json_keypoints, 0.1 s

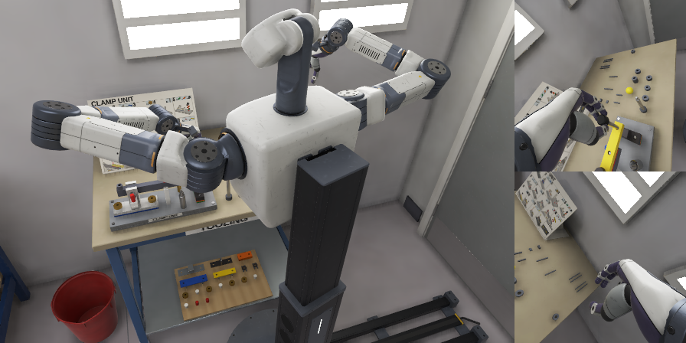R 450 -401 385, 0 -1 -100, 99 17 0, 36, tips 15 21 124, 24 72 125, 6 72 125, -10 40 66, -22 39 59. L 445 90 228, -2 -6 -100, -49 87 -4, 12, tips 15 -33 124, 24 -61 125, 6 -60 125, -10 -43 56, -22 -42 51. Base. Camera -554 495 1015, 64 -43 -63, -55 -84 2
{"right": {"points": [449.5, -399.9, 505.5, 422.4, -405.5, 385.4, 477.2, -396.0, 385.5], "thumb": [14.7, 21.5, 124.4], "index": [23.8, 72.1, 125.2], "middle": [6.5, 72.1, 125.4], "ring": [-9.9, 40.4, 65.8], "little": [-21.6, 38.9, 59.3]}, "left": {"points": [446.7, 97.1, 347.8, 436.7, 104.0, 227.3, 452.8, 75.8, 228.8], "thumb": [14.6, -33.4, 123.6], "index": [24.1, -61.5, 125.3], "middle": [5.9, -60.2, 124.5], "ring": [-10.0, -42.6, 56.0], "little": [-21.8, -41.8, 51.1]}, "base": [0.0, 0.0, 0.000]}

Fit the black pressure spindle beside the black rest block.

{"right": {"points": [449.2, -400.0, 505.6, 422.0, -405.6, 385.5, 477.0, -396.0, 385.6], "thumb": [14.8, 20.7, 124.4], "middle": [6.5, 72.0, 125.4], "little": [-21.3, 38.8, 59.3]}, "left": {"points": [445.8, 95.7, 342.2, 439.0, 97.9, 222.0, 449.0, 80.6, 222.7], "thumb": [17.5, -54.3, 115.7], "index": [21.1, -46.6, 119.4], "middle": [6.3, -53.1, 122.1], "ring": [-10.1, -42.8, 55.9], "little": [-21.4, -41.8, 51.1]}}
